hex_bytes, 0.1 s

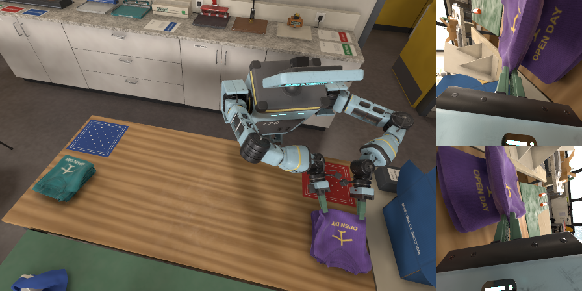R 488 935 489, 17 52 -84, -12 -83 -54, 5. L 633 934 459, -10 55 -83, 12 83 54, 5. Base. Camera 1865, 3 74 67, 100 -4 0

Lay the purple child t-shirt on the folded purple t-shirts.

80477C7F8800800800FFF7FE87F7FE800800800FFF800800800
